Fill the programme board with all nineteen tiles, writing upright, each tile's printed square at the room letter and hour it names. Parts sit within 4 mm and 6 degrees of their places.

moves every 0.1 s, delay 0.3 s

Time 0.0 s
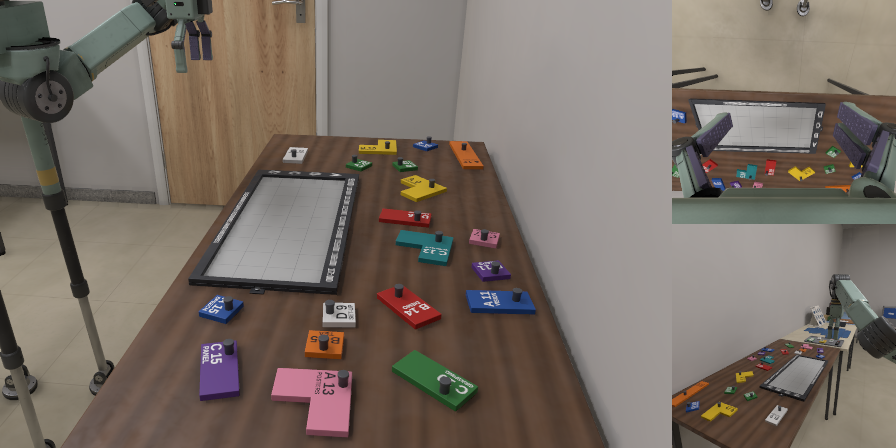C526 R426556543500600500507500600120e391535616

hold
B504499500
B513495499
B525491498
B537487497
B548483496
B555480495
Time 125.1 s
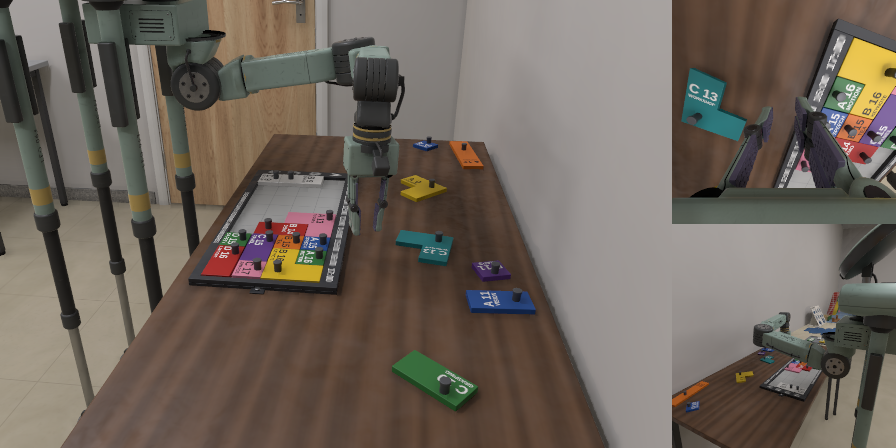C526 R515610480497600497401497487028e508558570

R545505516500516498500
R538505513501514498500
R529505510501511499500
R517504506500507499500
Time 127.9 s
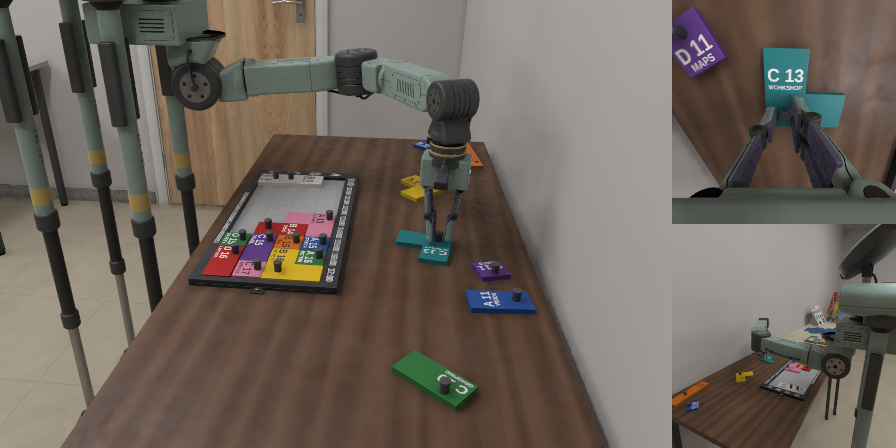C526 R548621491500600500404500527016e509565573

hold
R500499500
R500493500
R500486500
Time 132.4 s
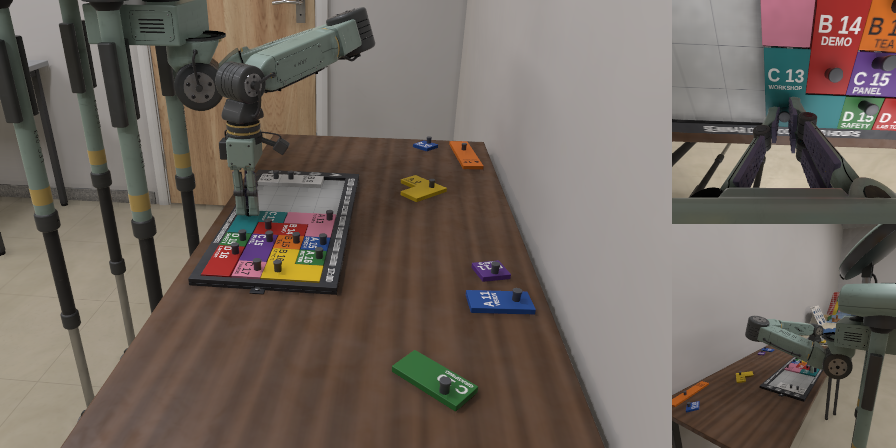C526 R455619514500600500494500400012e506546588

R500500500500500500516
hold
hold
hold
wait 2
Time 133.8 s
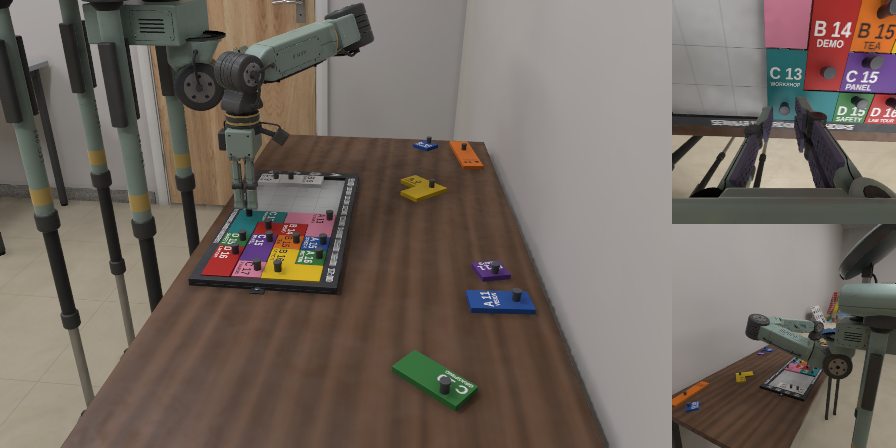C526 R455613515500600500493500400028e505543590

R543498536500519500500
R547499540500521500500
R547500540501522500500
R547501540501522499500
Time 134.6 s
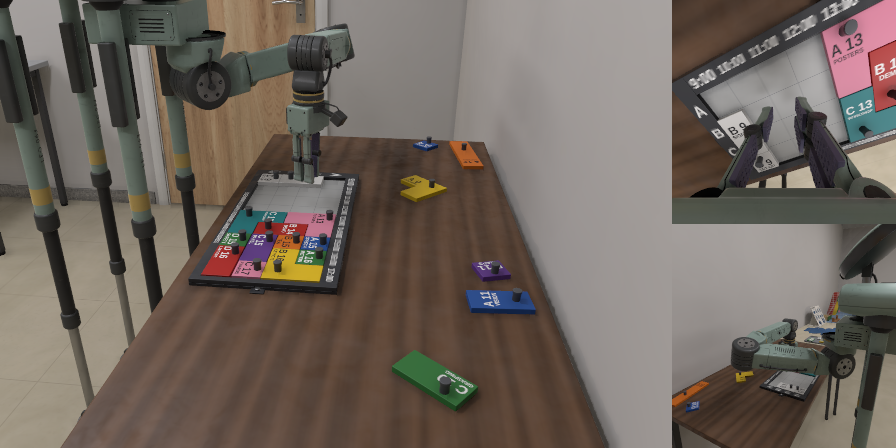C526 R489610544499600499443499418028e493561634

R547500539501521499500e481503520
R548501540501522499500e481493517
R547500539500521499500e485492512
R547499539500521499500e491502508
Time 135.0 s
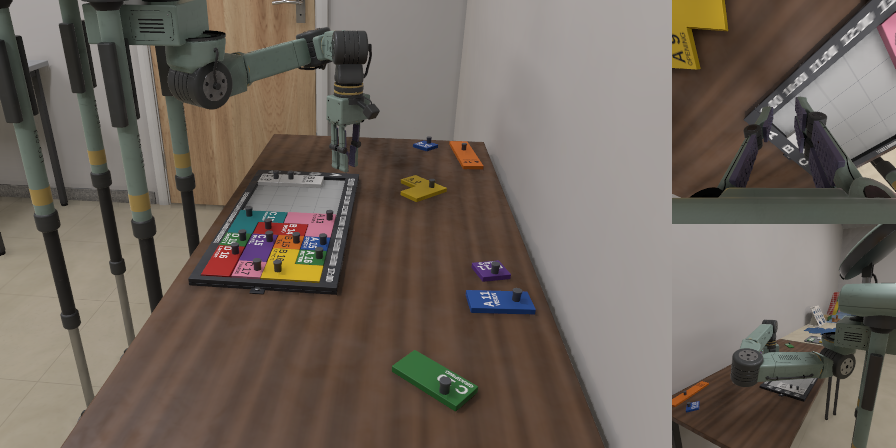C526 R510611561499600499420499440028e482564646

R548501540500522499500
R548501540500521499500
R548500540501521499500
R548500539501522498500
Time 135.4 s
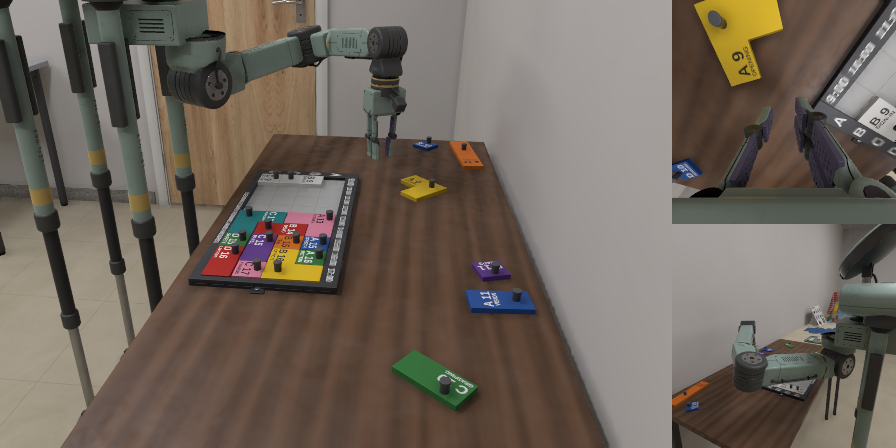C526 R530611579499600499405499469028e477564651

R548501538500522498500
R548501539500521499500
R549502539501521499500
R548503539501521498500
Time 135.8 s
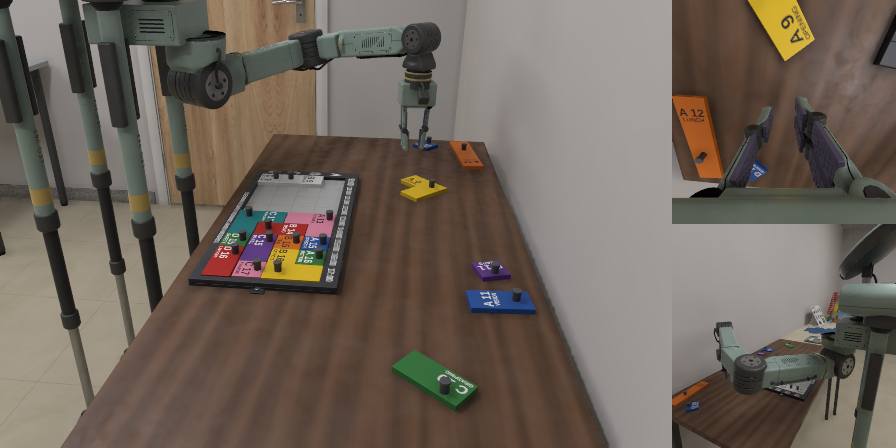C526 R551611596499600499400499500028e479565649

R547504537501521498500
R545505536501520498500
R538505530501517498500
R529505522501513498500
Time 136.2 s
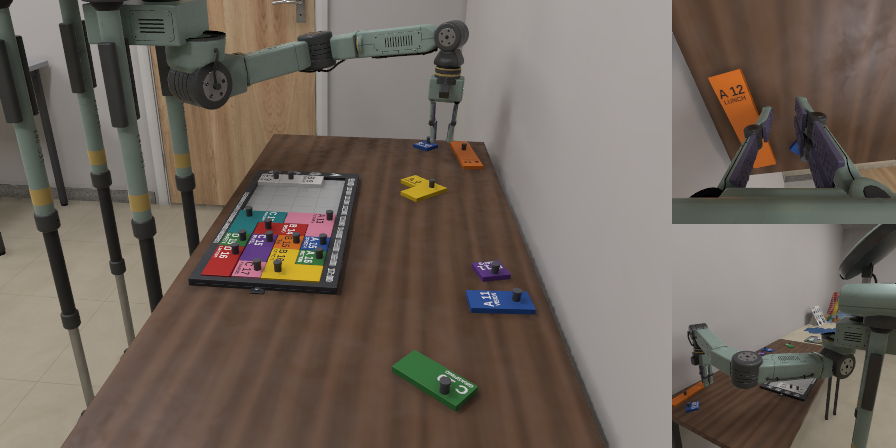C526 R569612612499600499404499528028e484565644

R520504513501508499500
R510502505501504499500
R504500501
hold
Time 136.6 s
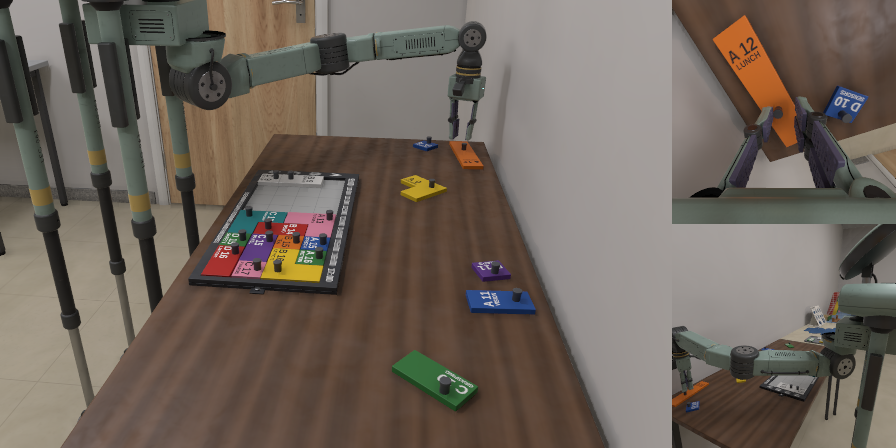C526 R584614624499600499413500550028e495565631

hold
R501500499
hold
hold
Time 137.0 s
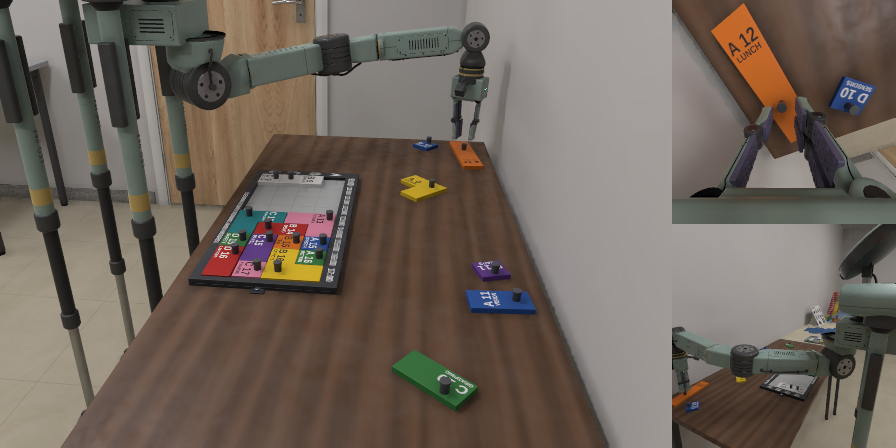C526 R584614625500600499414500551028e495565631

R501504499
R502509499
R502512499
R501512499
R501510499
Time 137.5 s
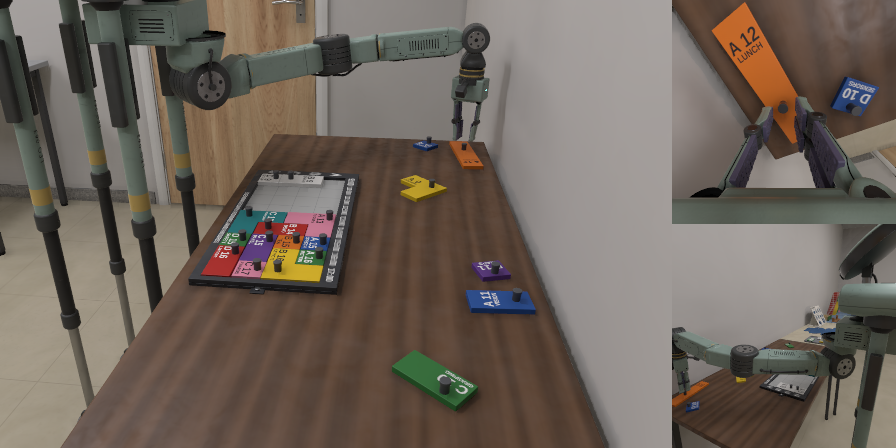C526 R585615625500600499414500551028e495565631

R501507499
hold
hold
hold
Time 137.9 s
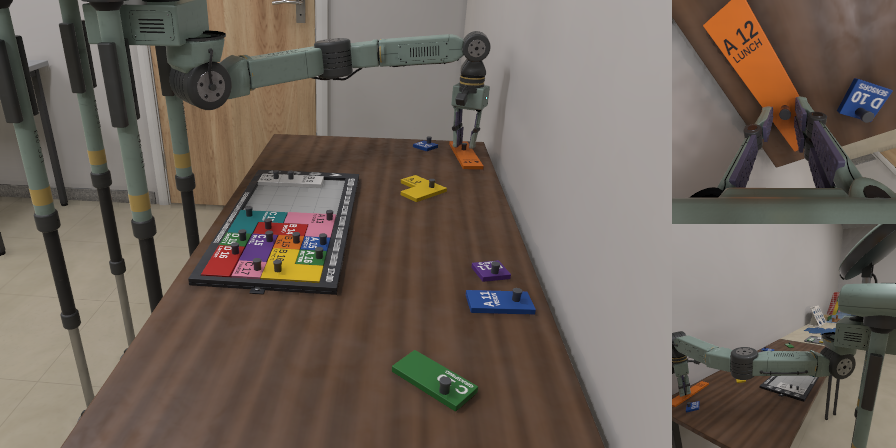C526 R585620624500600499414500551028e496567630

hold
hold
R500500501
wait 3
R500500500500500500472
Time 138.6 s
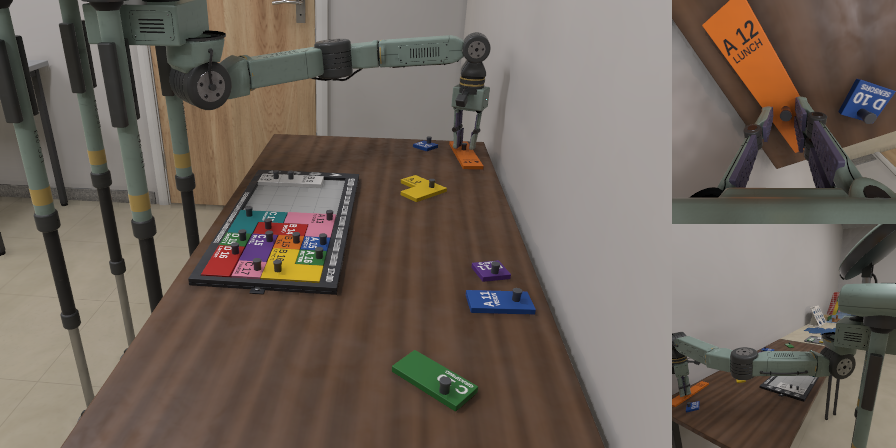C526 R586620624500600499414500551028e496568630

hold
hold
hold
hold
hold
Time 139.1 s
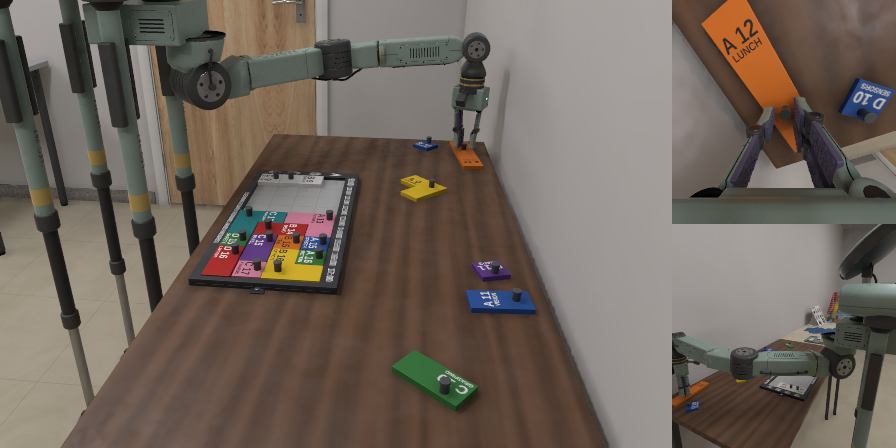C526 R586620624500600499414500551021e496568630

hold
hold
R500496500
R500490500
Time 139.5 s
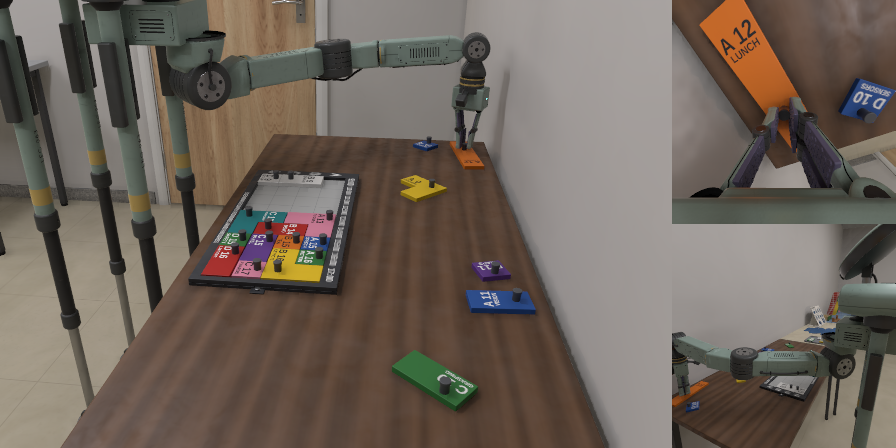C526 R586621624500600499414500551013e496568630

R500484500
R500479500
R497480497500499500500
R491483492500497500500
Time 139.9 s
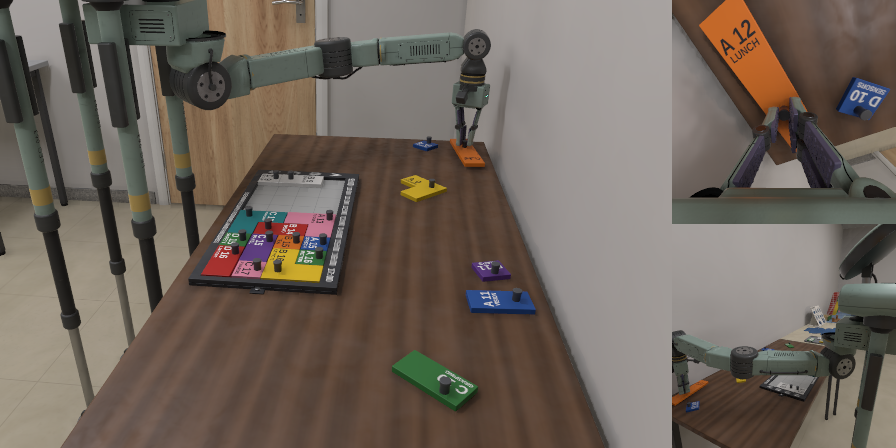C526 R586617624500600500414500551013e496566630

R480488484500493500500
R466491473500488501500
R457495465499485501500
R454498463499484501500
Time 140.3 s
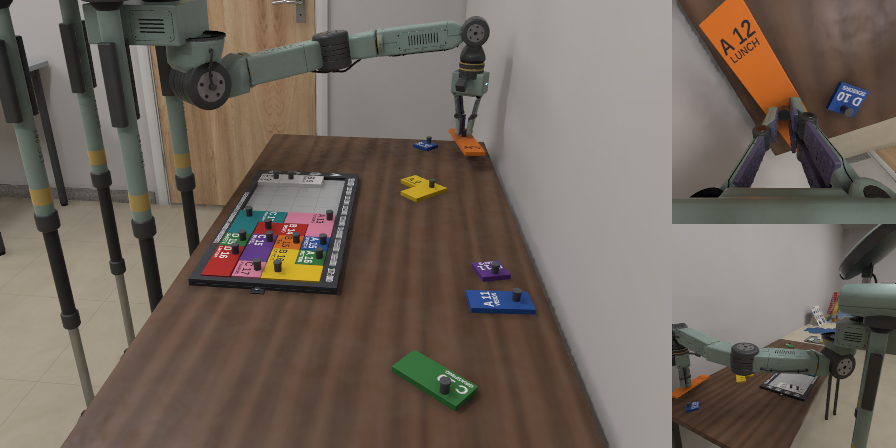C526 R583610622500600500412500548013e495563631

R453500461499483501500e481507521
R453500461499483501500e486504515
R454500462499483501500e485488512
R453500461499483502500e486481509
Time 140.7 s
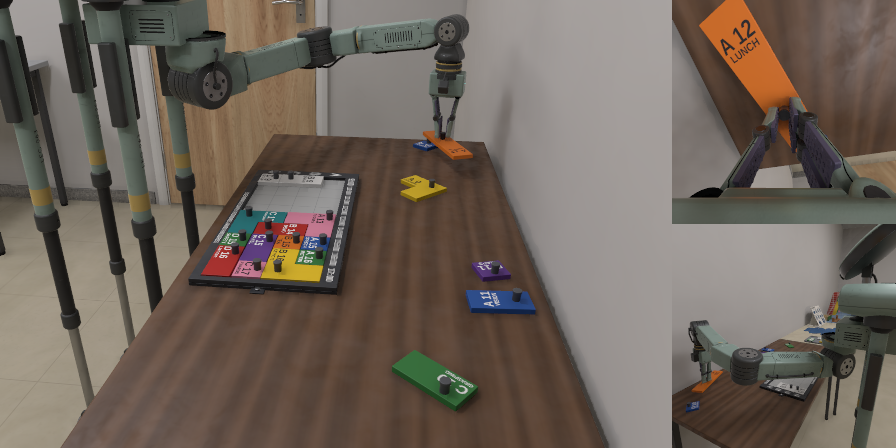C526 R564608607501600500404501527013e484562644

R453500461499483502500e490487506
R454500462499484501500e495495503
R453500461499483501500
R454499462499483501500
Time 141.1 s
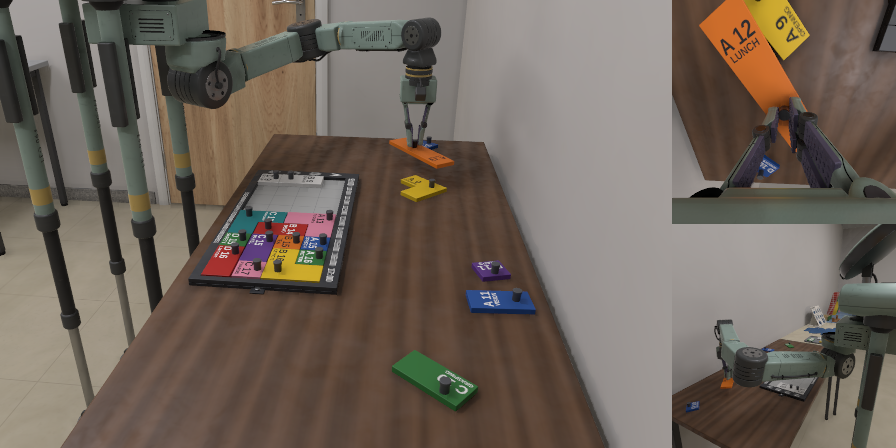C526 R542608588501600500400501499013e477558650

R454499462499484501500
R453500461500483501500
R454500461500483501500
R454500461499483501500
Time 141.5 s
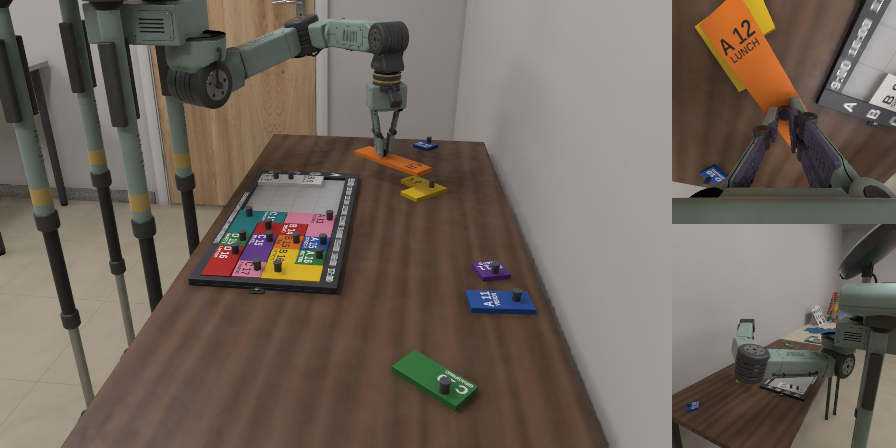C526 R524608574501600500403501477013e476556650

R453500460499483501500e517493482
R453499460499483501500e521493475
R454500460499484501500
R455501461499484501500
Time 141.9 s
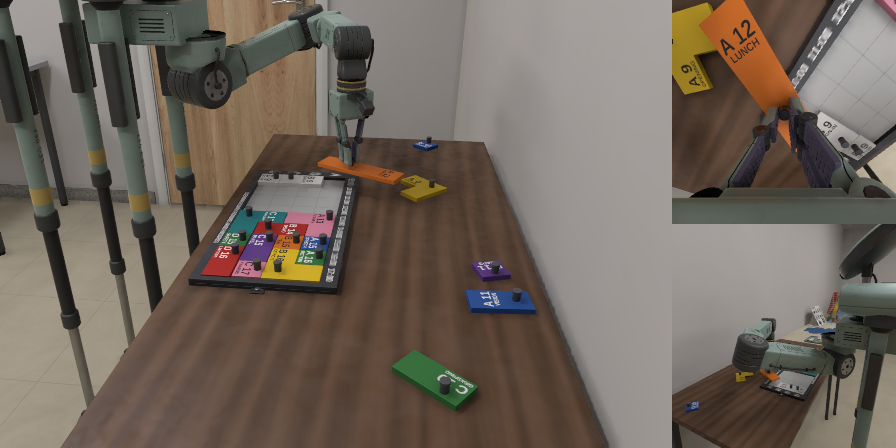C526 R504608557501600501412501453013e480550645

R454503462500484501500e522482459
R457504464500485500500e525493456
R465503470499487500500e525508460
R473503477499490501500e519509467
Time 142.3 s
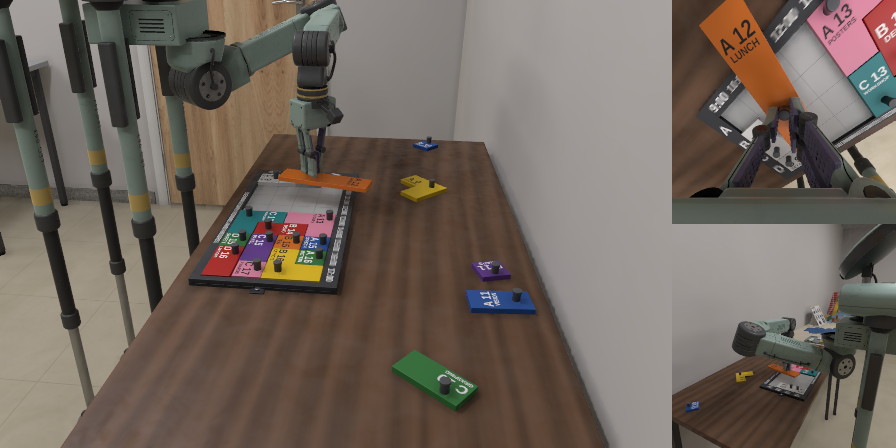C526 R484609540500600501426501433013e489544632

R483503485499494501500e510503479
R491502492499497500500
hold
hold
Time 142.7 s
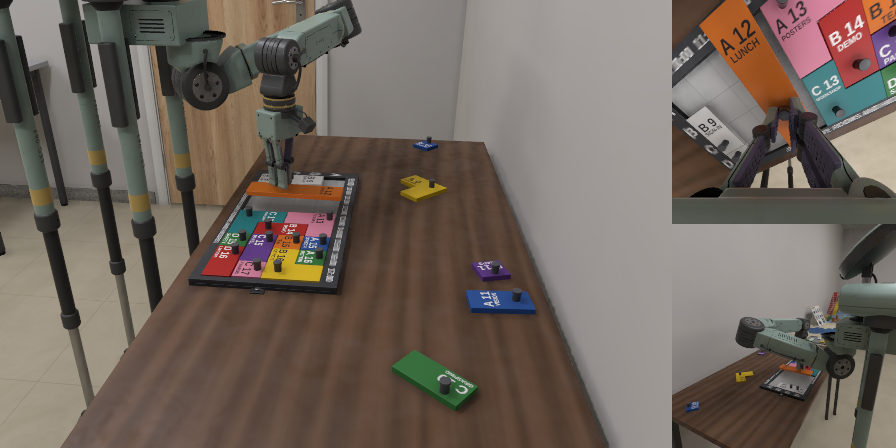C526 R470610528500600501438501421013e499543615

hold
hold
hold
hold
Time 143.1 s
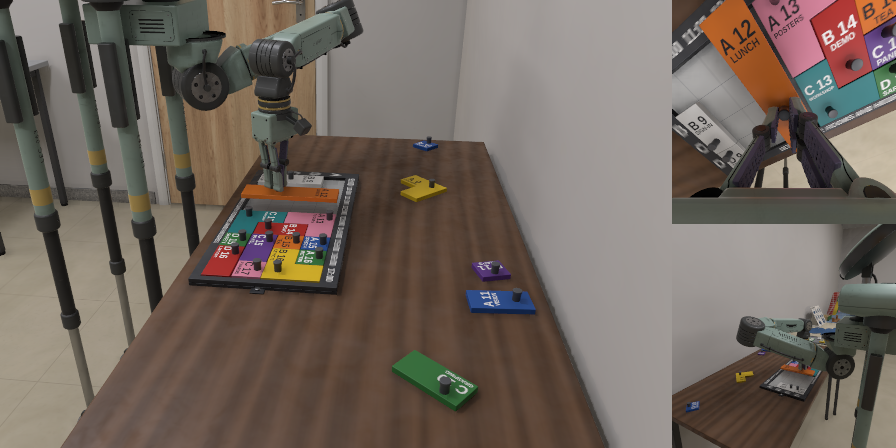C526 R468611527500600500440500420013e499543612

R499505500
R499510500500501500500
R499512500
R500512500
R500511500
R500509500
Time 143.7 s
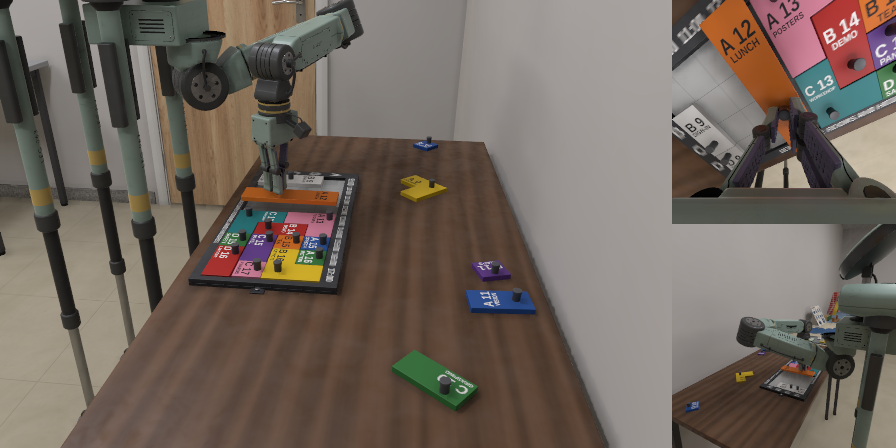C526 R468613527500600500439500421013e500544612

R500505498
R500503497
R500502498
R500502499
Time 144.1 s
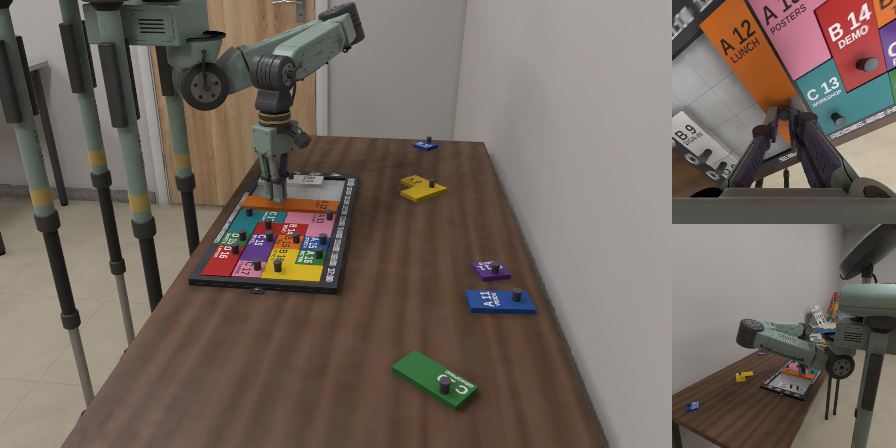C526 R468618527500600500439500421013e501546611

hold
hold
hold
R500500500500500501515
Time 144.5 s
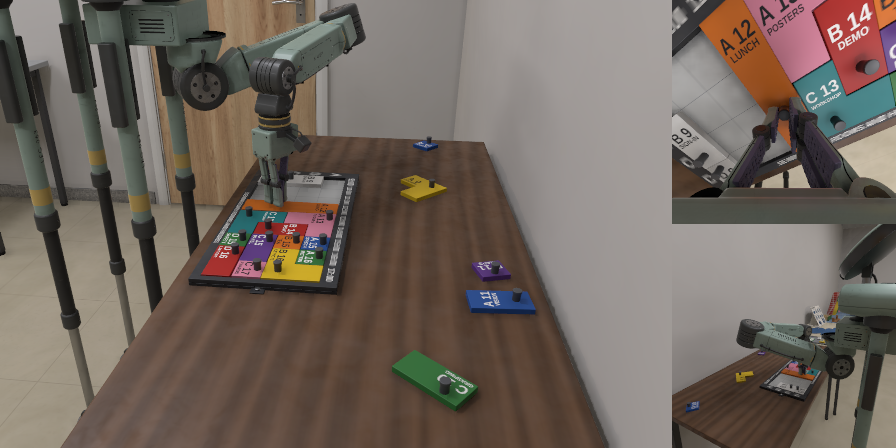C526 R468619526500600500439500421013e501546609

hold
hold
hold
hold
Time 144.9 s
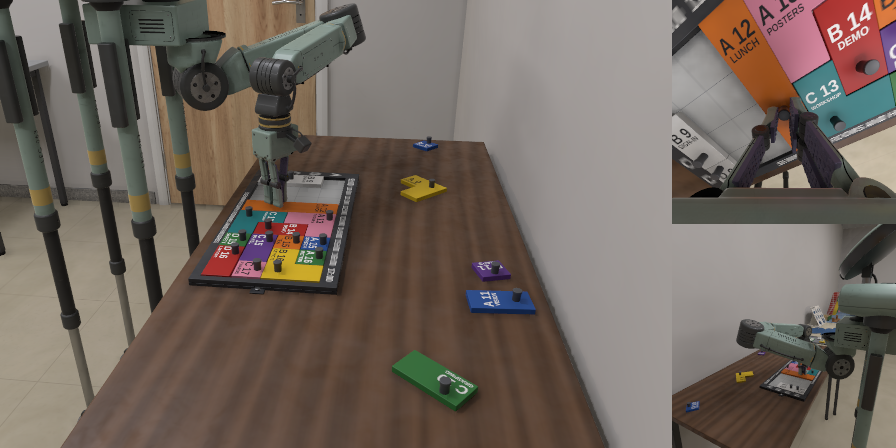C526 R468619526500600500439500421017e501546610

hold
R500498500
R500493500
R500488500
R500485500
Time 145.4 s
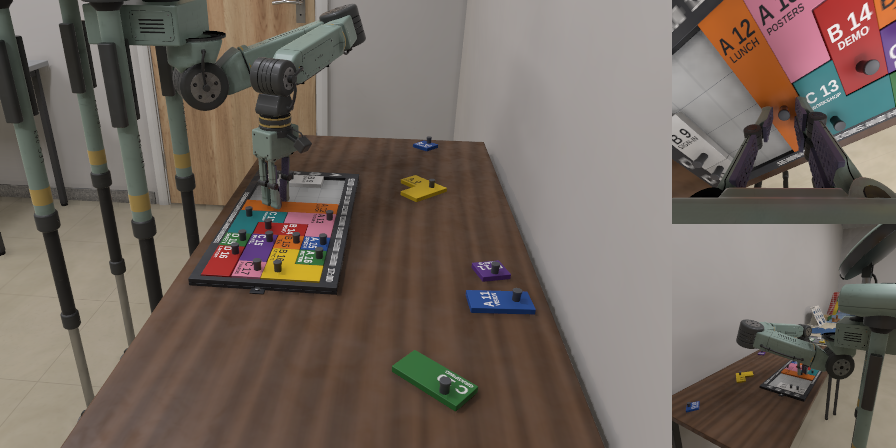C526 R468619526500600500439500421028e501546610

R503486503500501500500
R509488509501503500500
R519491520500508500500
R531495532500513500500
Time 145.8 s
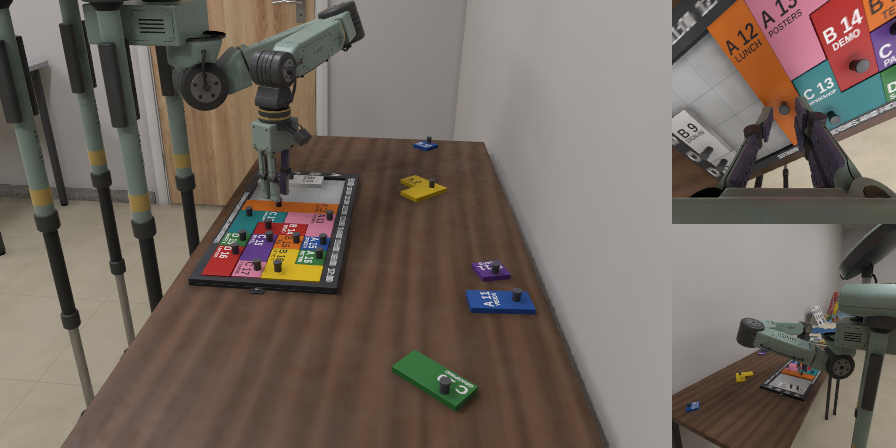C526 R468614526500600500439499421028e500544611

R540497542500515500500
R543499546501516500500e474526552
R543500546501517499500
R543500545500517499500
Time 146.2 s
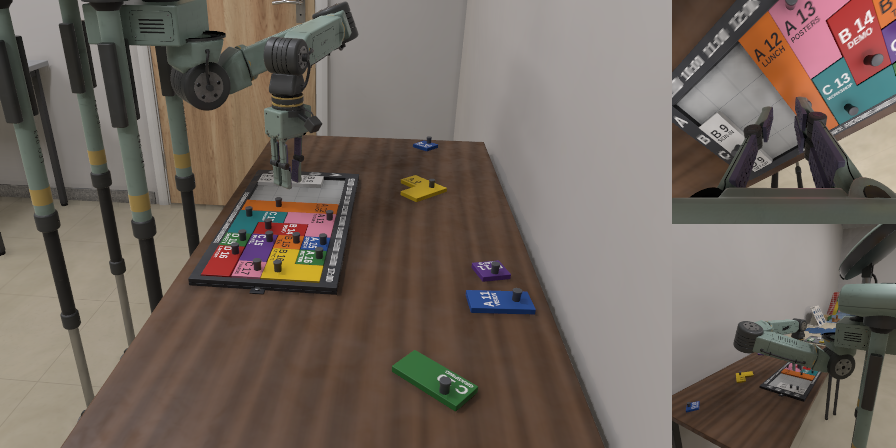C526 R476610535500600500430500428028e496547623

R544500547500518499500
R542500546501517500500
R542501547501517500500e474503522
R542501547501517499500e476494517
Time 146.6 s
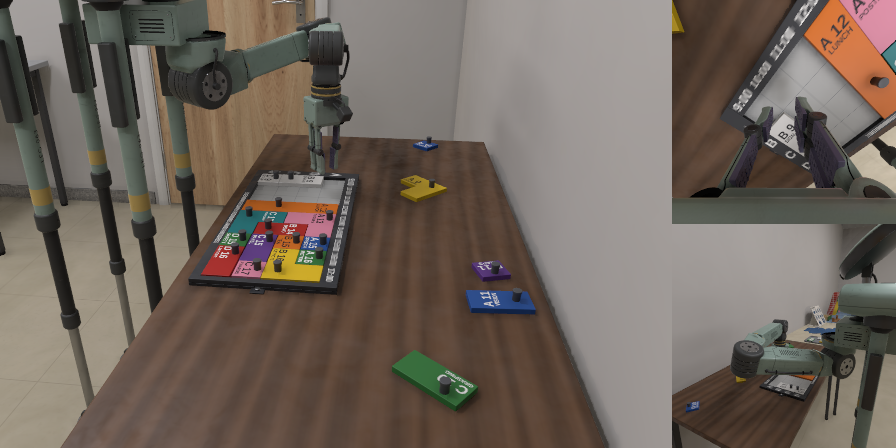C526 R497610557500600499413499450028e480560648

R542500548501518499500e480497514
R542500548501518499500e486504510
R542500548501517499500e490508508
R540500547500517499500
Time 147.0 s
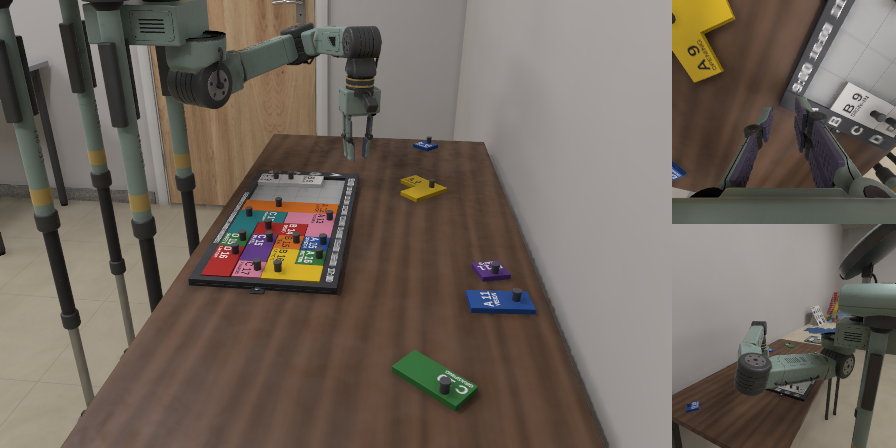C526 R515610578499600500403499475028e470561656

R540500548500517499500e495493502
R540501549501517499500e497486500
R540500549501517499500
R540502550501517499500
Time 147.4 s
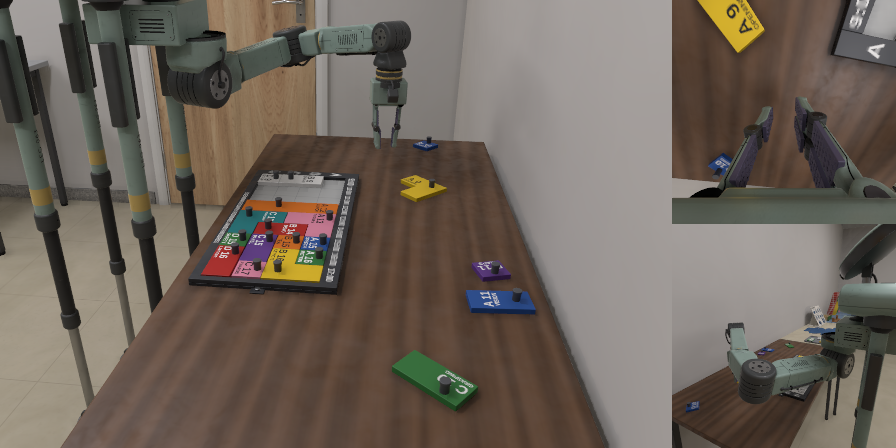C526 R533610599499600499400499501028e466563658

R537504548501517499500
R536505546501516499500
R530505538501513499500
R523506528501510499500
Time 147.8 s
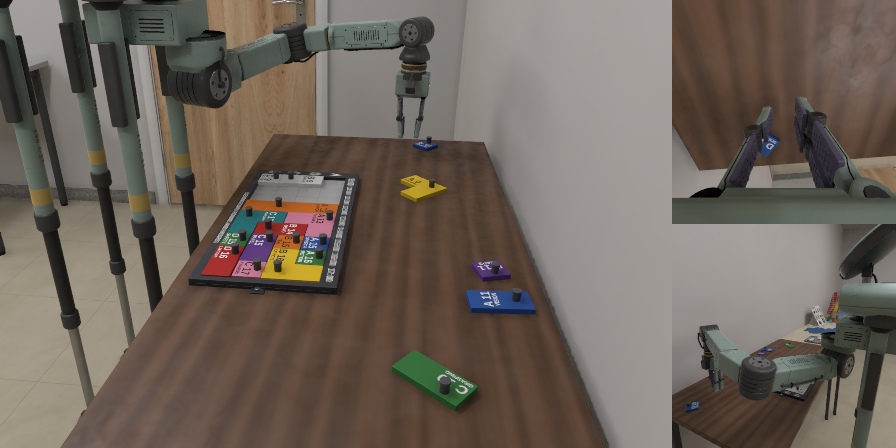C526 R548610618499600499403499523028e468562657

R515504518501507499500
R508502507
R504501502
hold
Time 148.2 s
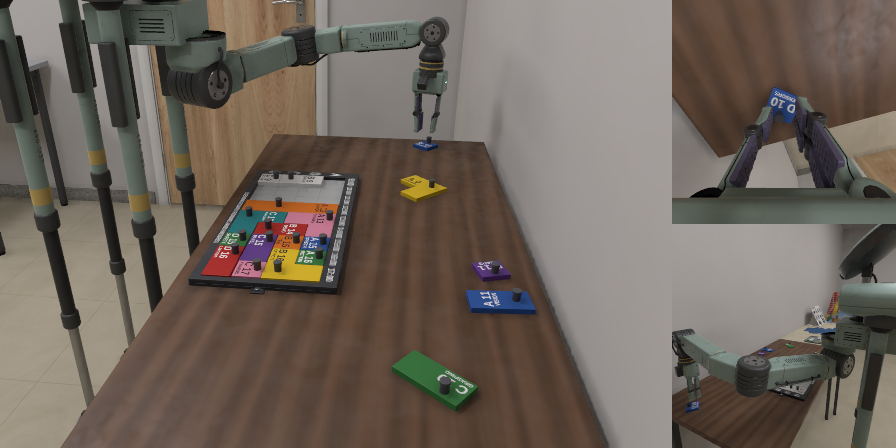C526 R561613636498600500410499543028e474563653

hold
hold
hold
hold
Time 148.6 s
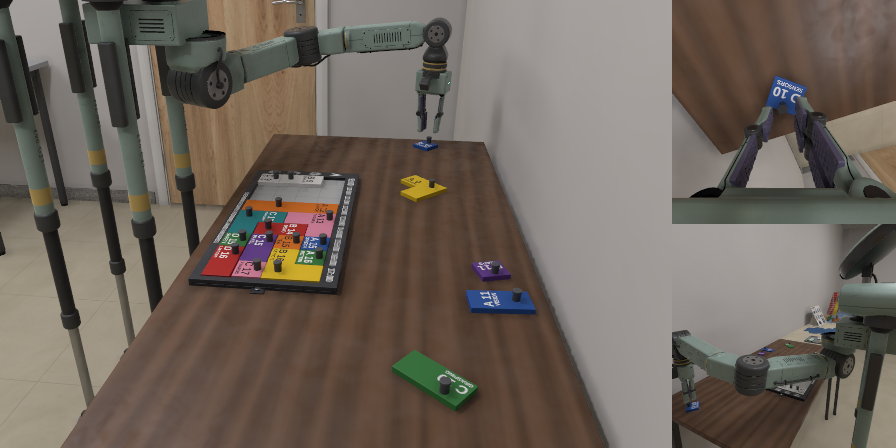C526 R562613638499600500410499544028e474563653

R501505500
R502510500
R502514500
R501515500
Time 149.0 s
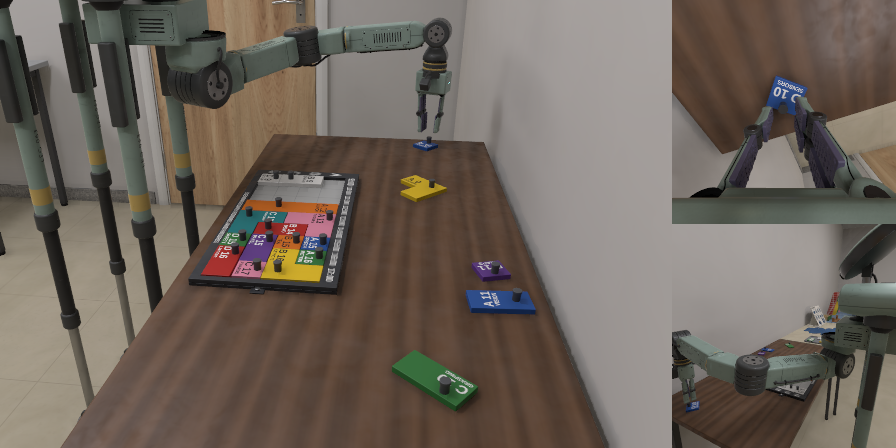C526 R563614638499600500410499544028e475564653

R501511500
R500507500
hold
R500501500
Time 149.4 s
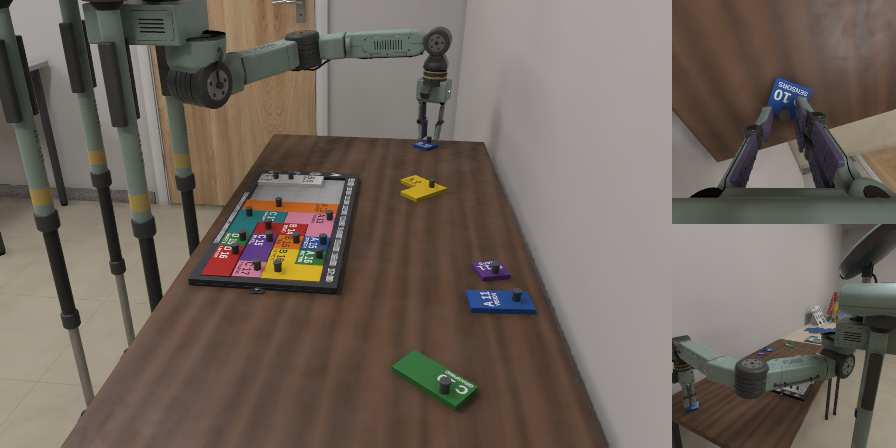C526 R563620638499600500410499544028e475566653

hold
hold
R500500500500501500472
hold
hold
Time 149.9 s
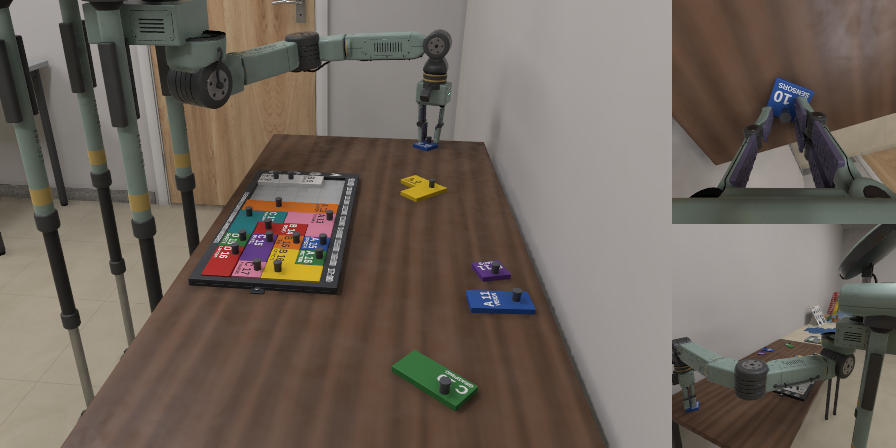C526 R563621638499600500410499544028e475567653

hold
hold
hold
hold
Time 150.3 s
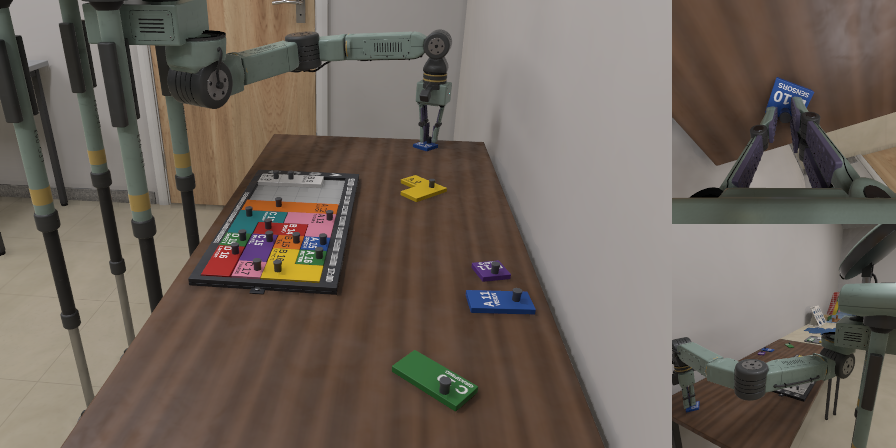C526 R563621638499600500411499545013e475567653

hold
R500499500
R500493500
R500487500
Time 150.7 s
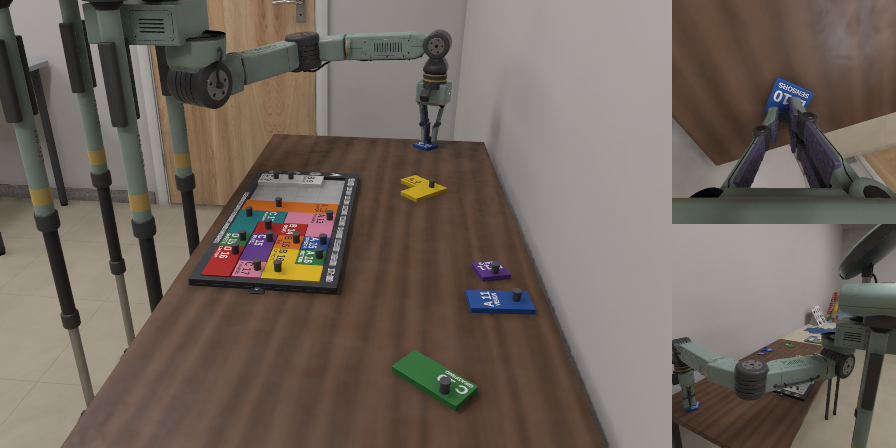C526 R563621638499600500411499545013e475567653

R500481500
R500479500
R500481500500500499500
R500487500
